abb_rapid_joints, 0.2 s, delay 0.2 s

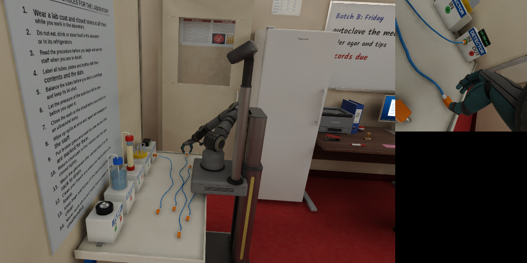R joints -47 -52 -121 123 -10 14 -88, 240 -347 46, 6 -20 -98, 100 4 5, 30, tips 12 18 105, 20 61 105, 6 60 105. Torso joints 518. Base. Camera 123 1341 813, 3 -94 -34, -100 -4 5
MoveAbsJ [-46.6,-52.3,-120.6,123.0,-10.0,14.1,-87.8], vmax, fine, tool0;
g_MoveTo 30.2;
Set_thumb [12.4,17.8,104.7];
Set_index [20.0,60.9,105.2];
Set_middle [5.5,60.4,105.2];
Set_torso [517.9];
Set_base [0.0,0.0,0.0];

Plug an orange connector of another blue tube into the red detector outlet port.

MoveAbsJ [-48.8,-55.5,-123.7,122.3,-11.5,11.6,-88.7], vmax, fine, tool0;
g_MoveTo 23.4;
Set_thumb [12.4,22.8,104.7];
Set_index [20.0,57.3,105.2];
Set_middle [5.5,56.4,105.2];
Set_base [0.2,0.0,0.0];
